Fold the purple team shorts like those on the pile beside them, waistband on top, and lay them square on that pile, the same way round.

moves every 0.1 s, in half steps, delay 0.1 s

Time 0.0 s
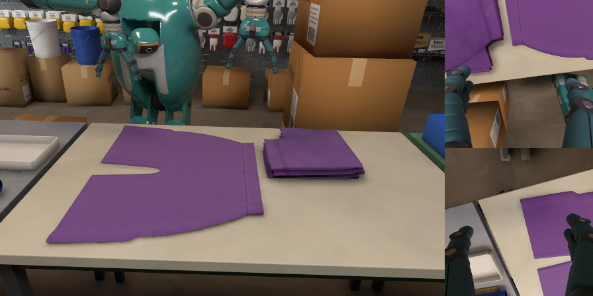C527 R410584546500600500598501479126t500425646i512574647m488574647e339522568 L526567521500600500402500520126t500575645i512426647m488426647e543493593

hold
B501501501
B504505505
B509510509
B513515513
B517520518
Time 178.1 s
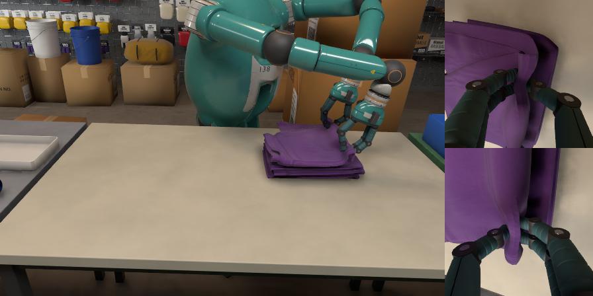C527 R596614473471596499596529503004t500482645i512503646m488503646e541546489 L595614519471596496596529502002t500512644i512494647m488493646e631522584

R507504503 L509504502
R506506501501500504500 L508506500499498504500
R506508499 L506506501
R504508501 L506506501500500502500
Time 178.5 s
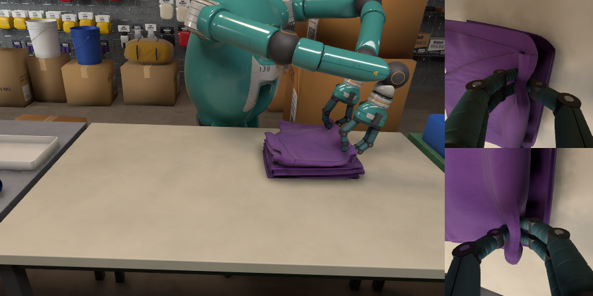C527 R598615474468595499595532503004t500482645i512503646m488503646e545547493 L597616519468595495595532503002t500512644i512494647m488493646e633524586

R502504500
hold
L500500500
hold
hold
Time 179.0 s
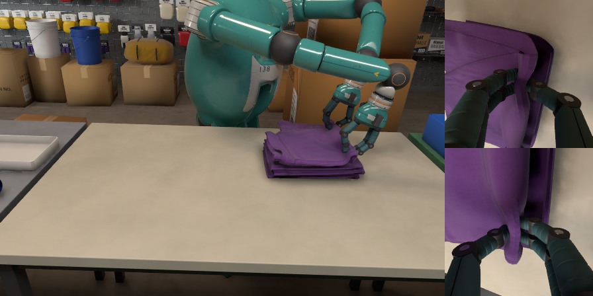C527 R598616474468595499595532503004t500482645i512503646m488503646e547547495 L597616520468595496595533503002t500512644i512494647m488492646e633525586

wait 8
Rt500526487i500482490m500482490 Lt500477487i500520489m500517491
R502500500t500509496i500502498m500503498 L502500500500500498500t500495496i500500497m500499498
R504500501500500498500t500490501i500523501m500523501 L504500499499500496500t500515501i500480500m500480501
R506498501499500496500t500484501i500524501m500528501 L504498501t500522502i500475500m500476501
R504498499501500496500t500481501i500528500m500529500 L504498501501500496500t500524502i500473500m500475501
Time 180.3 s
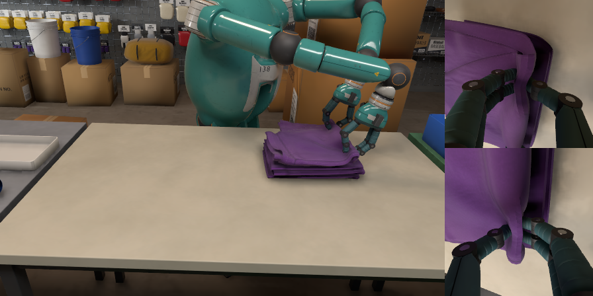C527 R599616474469595499595531502010t500482644i512509646m488509646e547547495 L597616519469595495595531503009t500515643i512489646m488487645e633524586

R504498499501500496500i500515500m500515500 L504498499501500496500t500513501i500486500m500488500
R504498501501500494500t500496500i500507500m500505500 L504498499501500496500t500503500i500495500m500496500
R504498501t500501500 L504498501501500494500
R504498499499500496500 L504498501499500494500i500501500
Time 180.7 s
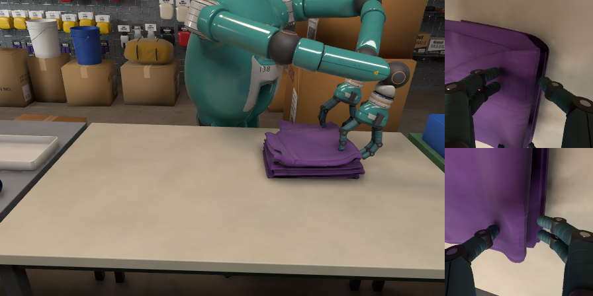C527 R600615474472596499596528503053t500464645i512533647m488534647e545547493 L599615520472596496596528503053t500536646i512466646m488466647e632523586

R506498501499500494500 L506498499499500494500
R506498499501500494500 L506496499
R504498501501500496500 L504498499501500496500
R504498501501500496500 L504498501501500496500
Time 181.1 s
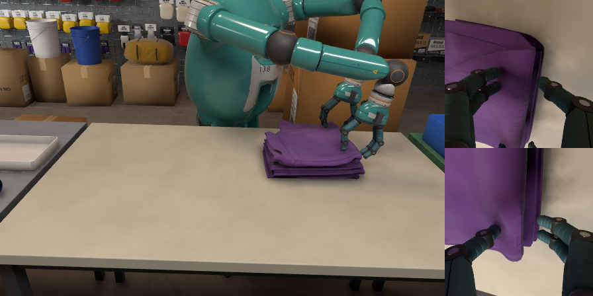C527 R601615474476597499597524503050t500466645i512533647m488533647e544546491 L600615520476597496597524503051t500535646i512466646m488467647e632521585

R504498499499500496500 L504498501501500496500
R502498500499500496500 L504498501499500496500
R502500500
R502500500
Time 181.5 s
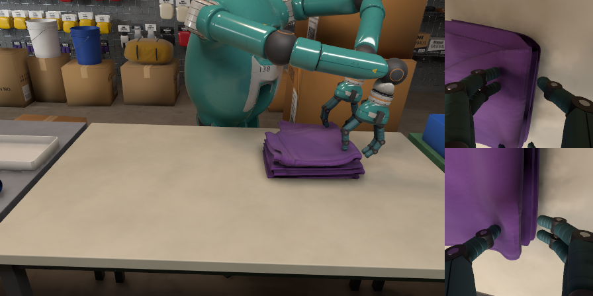C527 R602614474479598499598521503050t500466645i512533647m488533647e542546490 L601614520479598496598521503051t500535646i512467646m488467647e631520585

hold
hold
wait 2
R502496500500500498500 L502498500502500498500
R504492497 L504494499
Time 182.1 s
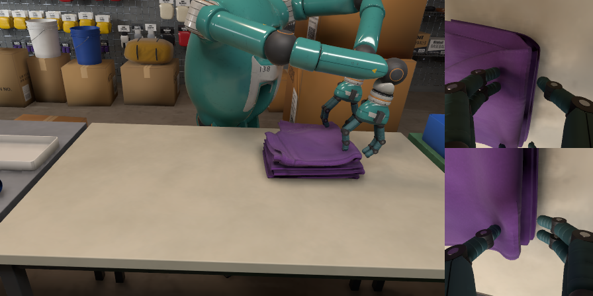C527 R602614474479598499598521503050t500466645i512533647m488533647e542546490 L601614520479598496598521503051t500535646i512467646m488467647e631519585

R503488495501500496500 L504492499501500496500
R505488495501500494500 L506492501501500494500
R505490495501500494500 L506492501501500494500
R505490495501500494500 L508492500501500494500
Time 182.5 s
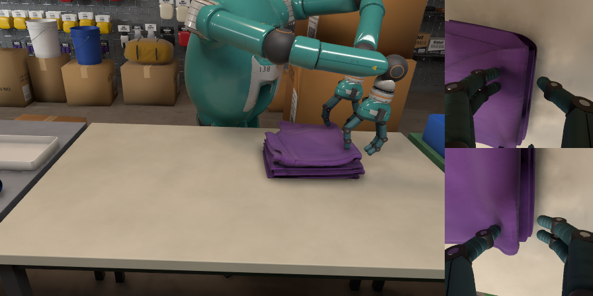C527 R603612473482598499598518503050t500466645i512533647m488533647e541545489 L602613520482598497598518503051t500535646i512467646m488467647e630517584

R507492495501500494500 L508492500501500494500
R507494495501500494500 L508494500501500494500
R507496495498500492500 L508496500501500494500
R507498496498500492500 L508498500500500492500
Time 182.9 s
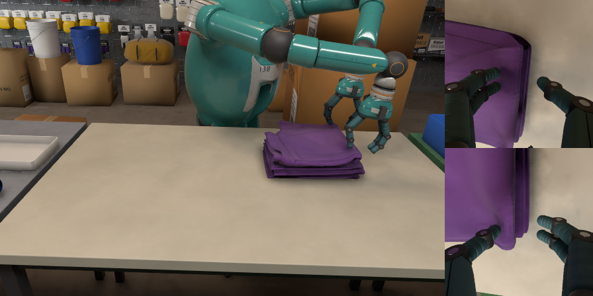C527 R605610472487599500599513503050t500466645i512533647m488533647e540544487 L604611520487599497599513503051t500535646i512467646m488467647e629515584

R508498498501500494500 L508500500500500492500
R508500498501500494500 L508502500501500494500
R506506499 L506506501
R506512499 L506508499
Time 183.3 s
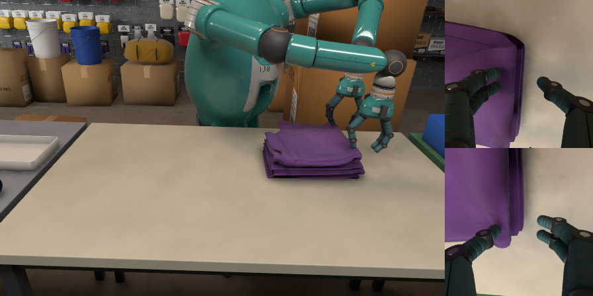C527 R607610471492600500600508503050t500466645i512533647m488533647e538544486 L606611520492600498600508503051t500535646i512467646m488467647e628513583

R506516499 L506514499
R506518499 L504516501
R504518501 L502516502
R502514502 L502512500
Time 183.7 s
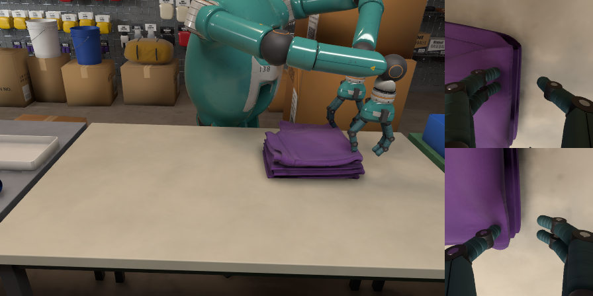C527 R608613471493600500600507503050t500466645i512533647m488533647e540546488 L607614520493600498600507503051t500535646i512467646m488467647e628515582

hold
R500502500
Re499494496 L500500500
hold
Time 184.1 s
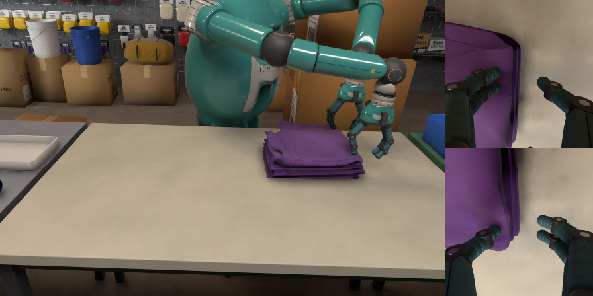C527 R608615471493600500600507503050t500466645i512533647m488533647e540547488 L607615520493600498600507503051t500535646i512467646m488467647e628516582

hold
hold
R500500500
R500502500 L500502500
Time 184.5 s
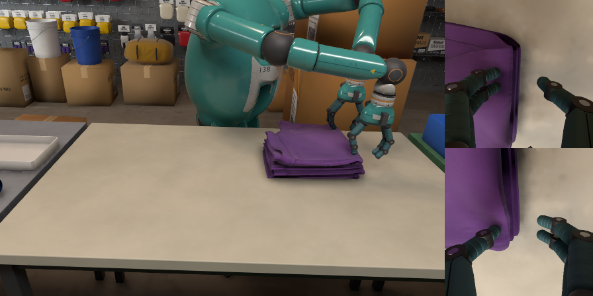C527 R608615471493600499600507503050t500466645i512533647m488533647e540546488 L607615520493600498600507503051t500535646i512467646m488467647e628516582

R500504500t500500501 L500504500
R500504500 L500504500
R500504500 L500504500
R500504500 L500504500
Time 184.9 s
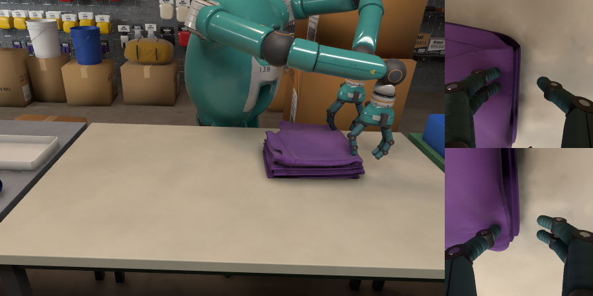C527 R608616471493600500600507503050t500466646i512533647m488533647e540546488 L607616520493600498600507503051t500535646i512467646m488467647e628517582

L500504500
L500504500
R500502500 L500504500m500501500
R500504500t500500499 L500504500
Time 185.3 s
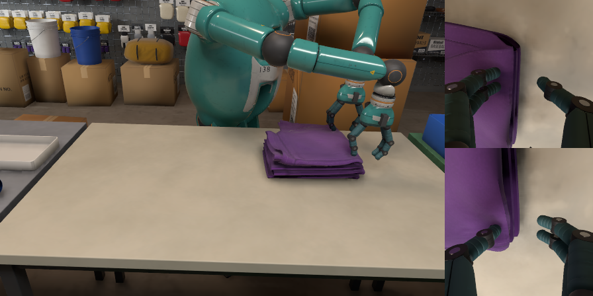C527 R608616471493600499600507503050t500466646i512533647m488533647e540547488 L607617520493600498600507503051t500535646i512467646m488467647e628517582

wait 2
L500502500
R500502500
L500504500
R500502498
R500502498 L500502500i500500501
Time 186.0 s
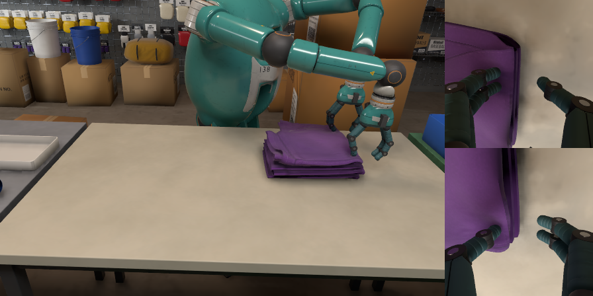C527 R608616471493600499600507503050t500466645i512533647m488533647e541547488 L607617520492600498600508503050t500535646i512467646m488467646e628517582

hold
R500502500t500499501
hold
Lm500500501
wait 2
R502496500 L500496500m500499500
R502490500 L500490500
R500484500 L500486500i500499500
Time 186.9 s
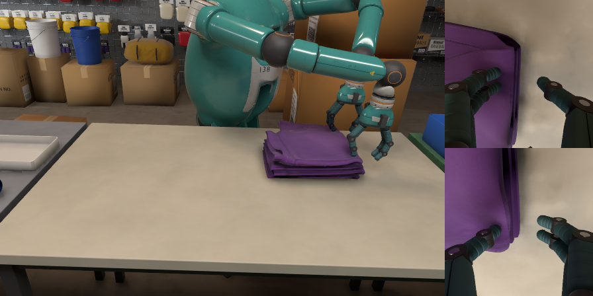C527 R608616471492600500600508503050t500466646i512533647m488533647e541547488 L607617520492600498600508503050t500535646i512467647m488468647e628517582

R500482498 L500482500
R500482500 L500482498
R500486500 L500486498
hold
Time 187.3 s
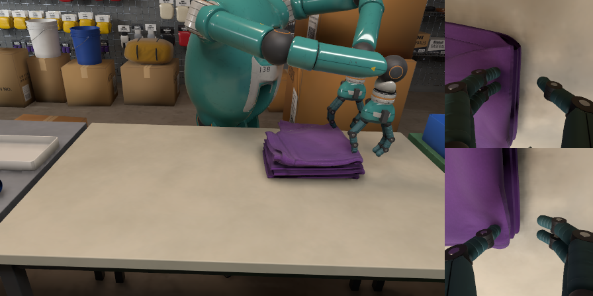C527 R608613471493600499600507503051t500465646i512533647m488533647e540545487 L607613520493600498600507503051t500535646i512466647m488467647e628515583

R500498500 L500498500i500501500
hold
hold
R494492501t500496500i500504500m500504500 L498494500t500504500i500496500m500496500
R490484502t500488500i500512500m500512500 L498488502t500512500i500487500m500488500
